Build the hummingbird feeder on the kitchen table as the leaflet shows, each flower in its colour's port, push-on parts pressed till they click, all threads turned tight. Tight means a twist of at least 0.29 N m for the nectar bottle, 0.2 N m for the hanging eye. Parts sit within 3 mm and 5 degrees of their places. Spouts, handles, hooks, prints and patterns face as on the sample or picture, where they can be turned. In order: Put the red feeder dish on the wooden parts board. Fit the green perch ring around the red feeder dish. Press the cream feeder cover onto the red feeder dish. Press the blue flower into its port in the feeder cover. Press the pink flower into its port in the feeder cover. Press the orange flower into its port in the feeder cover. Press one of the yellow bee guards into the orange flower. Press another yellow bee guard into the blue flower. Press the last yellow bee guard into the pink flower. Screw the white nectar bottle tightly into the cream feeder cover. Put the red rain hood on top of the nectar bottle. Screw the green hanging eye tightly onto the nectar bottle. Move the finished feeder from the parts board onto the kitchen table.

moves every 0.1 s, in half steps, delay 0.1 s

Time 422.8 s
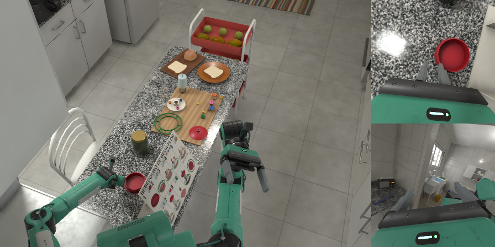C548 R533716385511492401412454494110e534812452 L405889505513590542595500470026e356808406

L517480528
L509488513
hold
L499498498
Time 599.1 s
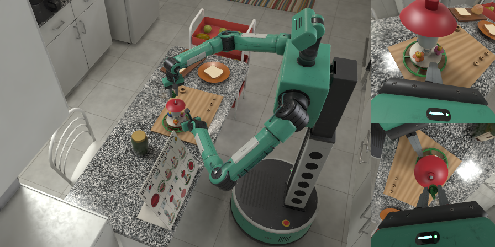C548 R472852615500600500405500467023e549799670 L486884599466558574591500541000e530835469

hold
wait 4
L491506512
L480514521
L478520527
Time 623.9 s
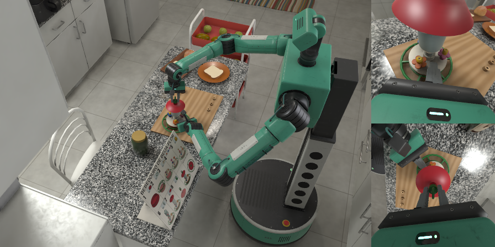C548 R474855609500600500401500515023e548802666 L480891605465555576591500542000e529838477

R502500501500622500500
R502500501498622499500
R502500501498620501500
R502500501498620501500
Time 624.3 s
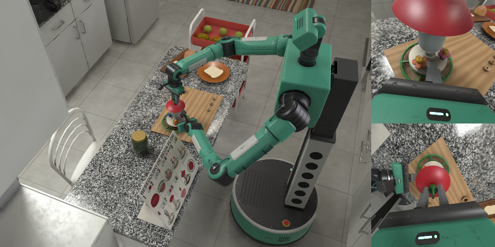C548 R474855609500600500450499586023e549805665 L480891605465555576591500541000e529838477

R502500501498620499500e503524488
R502500499498620499500
R502500499498620501500
R502500499498620501500
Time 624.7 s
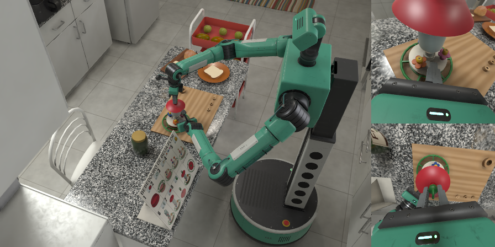C548 R474855609500600501535499594023e550810663 L480891605465555576591500541000e529838477

R500500500496620501500
R500500500496620501500
R500500500498620501500e505528483
R501500498498620501500
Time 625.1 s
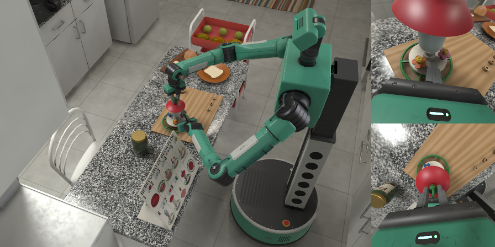C548 R474855609500600501594499533023e550814661 L480891605465555576591500542000e529838477

R501500498498620501500
R500500500498620501500
R498500499499612502500
R498500499499572502500
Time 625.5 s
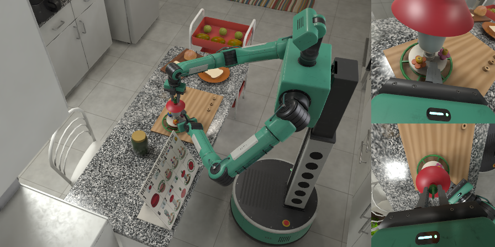C548 R474856609500600500587500450023e552820657 L480891605465555576591500541000e529838477

hold
R500500500
R500500500500500500500
hold
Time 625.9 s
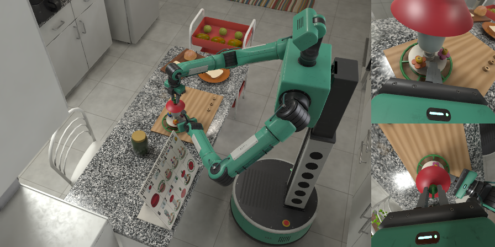C548 R474856609500600500580500440023e552820657 L480891605465555576591500542000e529838477

R500500500500500500517
hold
hold
hold
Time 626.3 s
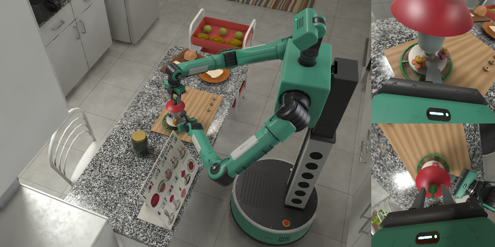C548 R474855609500600500580500440040e552820657 L480891605465555576591500542000e529838477

R501500502500492500500
R499500502500450500500
R499500502500406500500
R499500502500384500500e494480513
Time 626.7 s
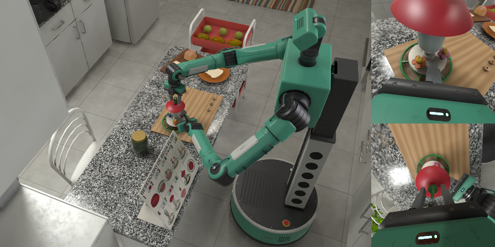C548 R474856609500600500596500471040e551818659 L480891605465555576591500542000e529838477

R499500502501380498500
R501500502501380498500
R499498502500380500500
R502500501500380500500
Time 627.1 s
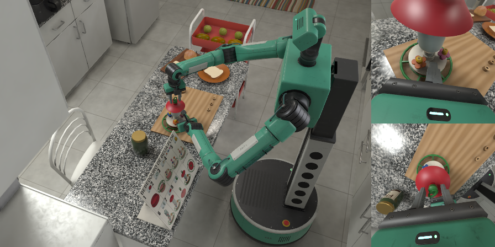C548 R474855609500600500589500545040e550814661 L480891605465555576591500542000e529838477

R500500500500380500500
R499500502501380498500
R499500502500380500500e496486505
R501500502500380500500
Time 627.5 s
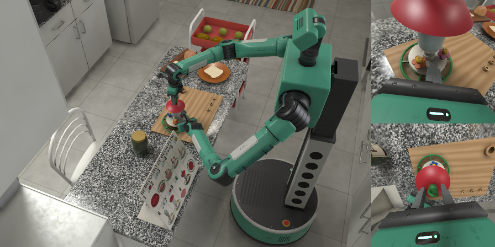C548 R474856609500600500511500599040e549808664 L480891605465555576591500542000e529838477

R502500501500380500500
R500498500501378498500
R500500500501380498500
R500500500500380500500
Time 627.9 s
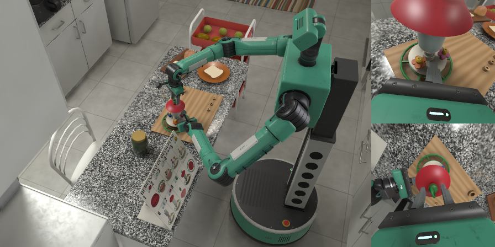C548 R474856609500600500430500571040e548804665 L480891605465555576591500542000e529838477

R499500502500380500500
R499500502500380500500
R499498502501380498500e498492499
R501500502501378498500
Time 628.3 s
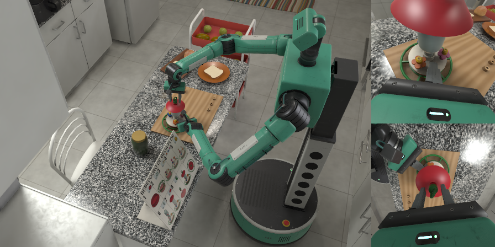C548 R474855609500600500400500491040e548801666 L480891605465555576591500541000e528838477

R502500501501378498500
R499500502500380500500
R499500502500380500500
R499500502500380500500
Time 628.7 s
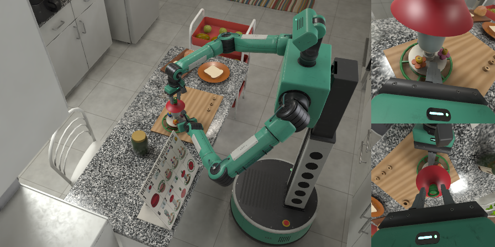C548 R474856609500600500435500424040e548799667 L480891605465555576591500542000e528838477

R502500501501380498500
R500500500501380498500
R500500500500388500500
R500500500500428500500
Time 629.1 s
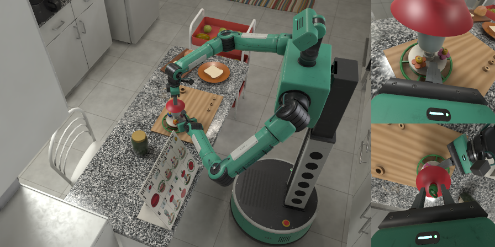C548 R474856609500600500526500404040e547795667 L480891605465555576591500542000e528838477

R501500502
R499500502500496500500
hold
hold
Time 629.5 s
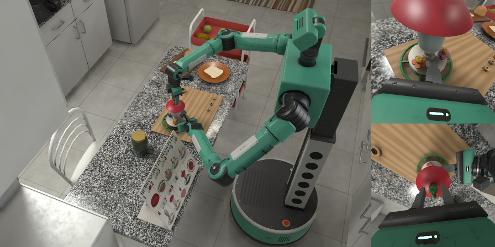C548 R474856609500600500538500408040e547795667 L480891605465555576591500542000e528838477

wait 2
R502500501500500500460
R502500501500508500500
R499500502500550500500
R499500502500594500500e502516494
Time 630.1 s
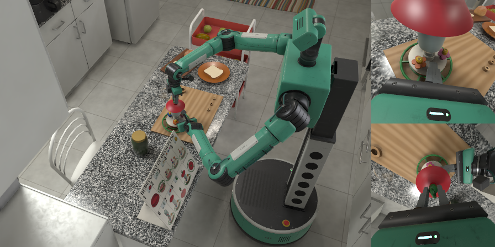C548 R474856609500600500532500405023e547795667 L480891605465555576591500541000e528838477

R499500502500616500500
R499500502499620502500
R500500500499620502500
R501500502500620500500
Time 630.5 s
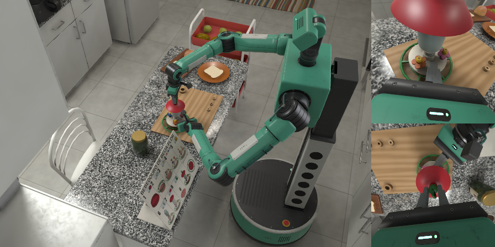C548 R474856609500600500451500413023e548798667 L480891605465555576591500542000e529838477

R501500502500620500500
R501500502500616500500
R502500501500588500500
R502500501500558500500
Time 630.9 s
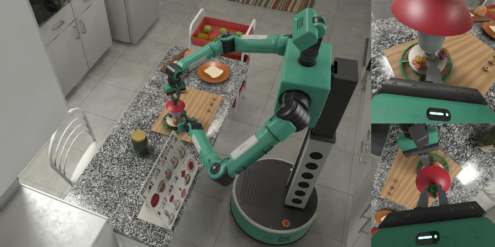C548 R474856609499600500402500478023e548800666 L480891605465555576591500542000e529838477

R501500502498542499500
R501500502498540499500
R502500501498540499500
R502500501500546500500
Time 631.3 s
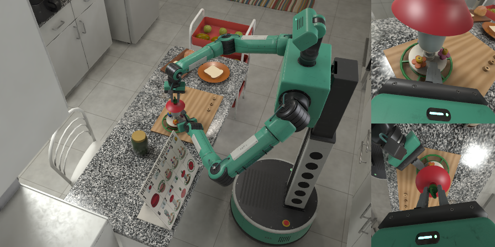C548 R474856609499600500401499511023e548801666 L480891605465555576591500542000e529838477

R502500501500572500500e500516492
R502500501498600499500
R502500501498616499500
R502500501498614499500
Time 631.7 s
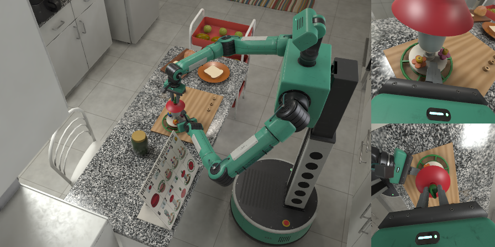C548 R474856609499600500424499565023e549804665 L480891605465555576591500542000e529838477

R502500501498588499500
R502500501498558499500
R502500499498544499500
R502500499498540499500
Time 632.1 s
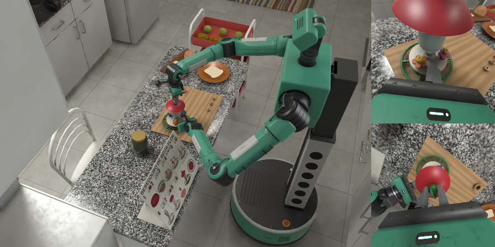C548 R474856609499600501472499596023e549806665 L480891605465555576591500542000e529838477

R502500499496540499500
R502500501496544499500
R502500499496572499500e503520490
R502500499496602501500
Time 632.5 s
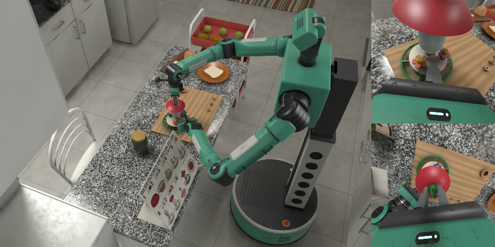C548 R474856609500600501505499600023e549808664 L480891605465555576591500542000e529838477

R501500498496616501500
R501500498496620501500
R501500498496620501500
R501500498497620503500
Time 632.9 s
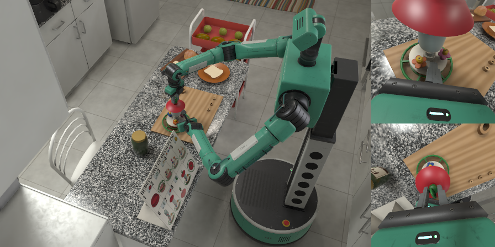C548 R474856609501600501578499562023e550813662 L480891605465555576591500541000e529838477

R501500498497620503500e507530483
R500500500498620501500
R498500499498620501500
R498500499499612502500
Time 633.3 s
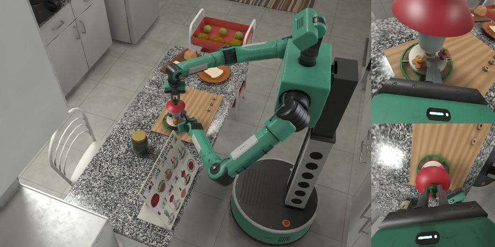C548 R474856609500600500598500479023e551818658 L480891605465555576591500541000e529838477

R500500500499572502500
hold
R500500500500498500500 L500500500500500500500
hold
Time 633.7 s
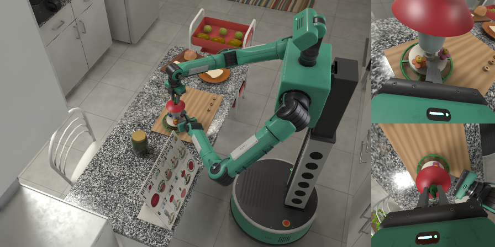C548 R474856609500600500581500441023e552820657 L480891605465555576591500542000e529838477

hold
hold
hold
hold
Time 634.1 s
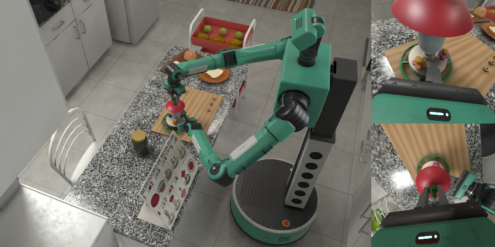C548 R474856609500600500582499443023e552820657 L480890605465554576591500542000e529839477

R501500502502500501517 L502510501
R501500502502494501500 L502520501
R502500501502460501500 L504526499
R502500501500426500500 L505532497
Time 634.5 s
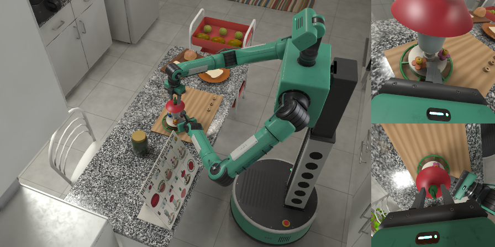C548 R474856609500600500585500447040e552819658 L480891605465553577591500541000e529839478

R499500502500408500500
R499500502500406500500 L504534495
R501500502501406498500
R501500502501406498500
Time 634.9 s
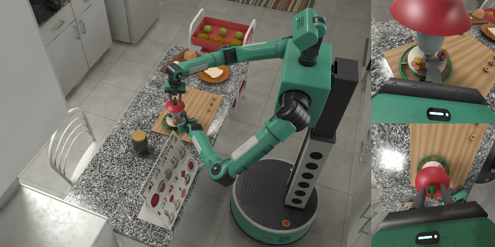C548 R475856609500600500599500510040e551815661 L480891605464551578591501541000e530840478

R499500502501404498500
R500500500500410500500
R500498500500444500500
R501500502500480500500
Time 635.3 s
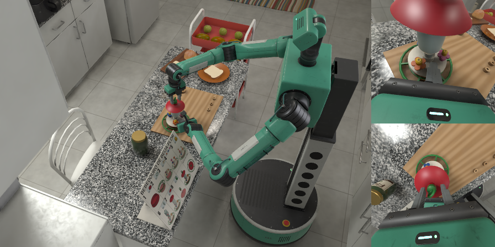C548 R475856609500600501573500569040e550811663 L479891605464551578591501541000e530840478

R499500502
hold
hold
hold
R500508500500500500460
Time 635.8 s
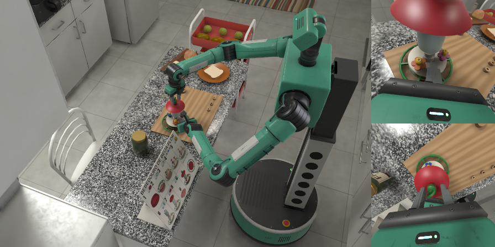C548 R475856609500600501570500571040e550811663 L479891605464551578591501541000e530840478

R500514500
R501516502
R501520502
R501522502
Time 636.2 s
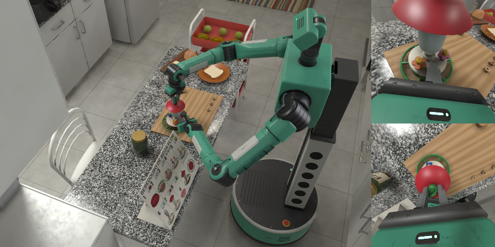C548 R474856609499600501570500571024e550811663 L480891605464551578591501541000e530840478

hold
hold
R501522502499508498500
R501522502498518499500e505520495
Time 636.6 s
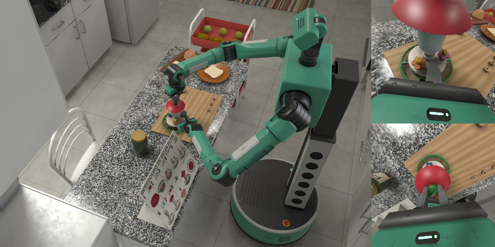C548 R474856609499600501572500570024e550811662 L480891605464551578591501541000e530840478

R501522502498522499500
R501522502498522499500
R501522502498518499500
R501522502498514499500
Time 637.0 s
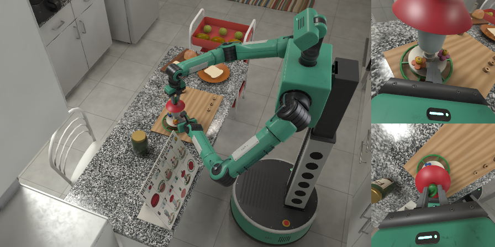C548 R474856609499600500580500560024e550813662 L480891605464551578591501541000e530840478

R501522502499512498500
R501522502499510498500
R502520501498510499500
R503520503498510499500
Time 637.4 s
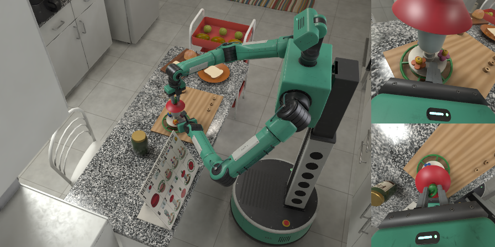C548 R474856609499600501583500555024e550813662 L480891605464551578591501541000e530840478

R501522502499510498500
R501522502499512498500
R502520501498512499500
R502520501498510499500
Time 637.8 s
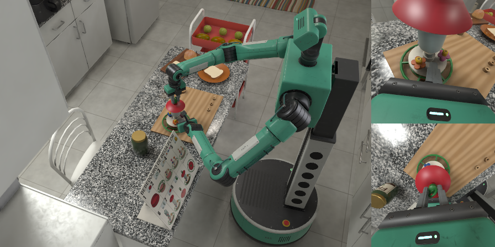C548 R474856609499600501586500551024e550813662 L480891605464551578591501541000e530840478

R501522502499510498500
R501520502498510499500
R499502502500500500500 L499502502500500500500
hold
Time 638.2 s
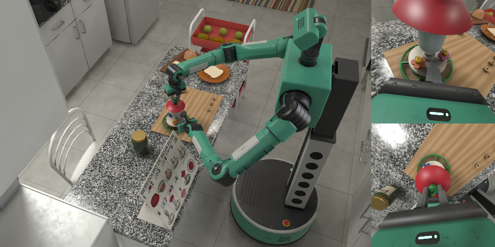C548 R474856609499600500587500548024e550813662 L480891605464551578591501541000e530840477

R500502500 L499502502
hold
hold
hold
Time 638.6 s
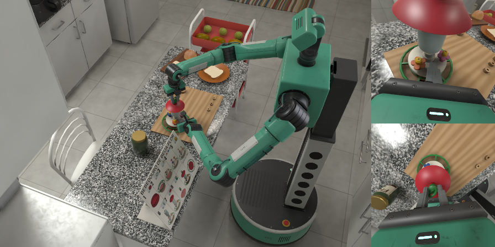C548 R474856609499600500587500549024e550813662 L479890606464551579591501541000e530840477

R502502501500500500516
hold
hold
hold
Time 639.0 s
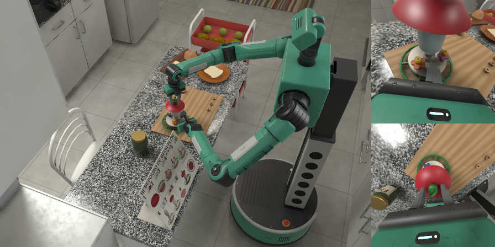C548 R474857609500600500587500549040e550813662 L479890606464551578591501541000e530840477

R504498501500498500500
R504494501500490500500
R502486501500480500500 L502502499
R502478501500470500500 L508492488
R502472501500460500500 L513476475
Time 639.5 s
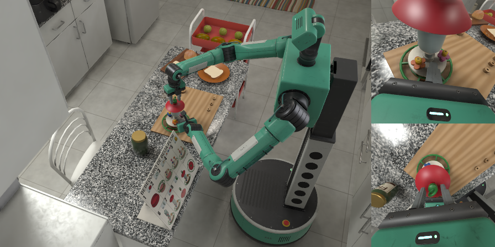C548 R474855609500600500583500555040e550812662 L479890606464551578591501541000e530840477

R504466501500450500500 L521454462
R505460504500442500500 L523440452
R516462517501440504500 L520416466e490456454
R530466533501442511500 L510394486e475446470
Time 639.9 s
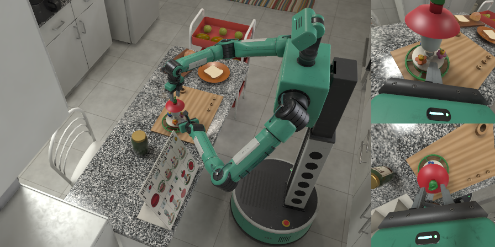C548 R474848609499600500554500584040e550806666 L483880597464551578591501541000e531835466

R552476562504450518500 L502380501e467442485
R569486581502460521500 L500378506498502499500e462440494
R579492590502466523500 L497378512490508497500
R579492590501468525500 L491384518483514495500
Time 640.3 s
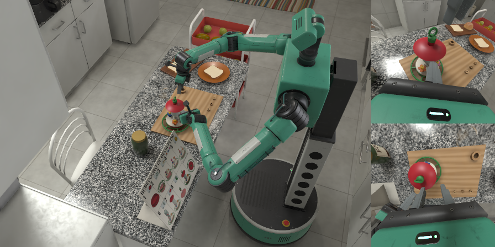C548 R483843620487599500525503597040e559807682 L483859596465552578591501541000e526825463

R578492587501470525500 L484390529472520495500
R578492587501470525500 L480398536463528492500
R578492587501470525500 L477398539459532491500
R576492585502472523500 L477400539458534488500
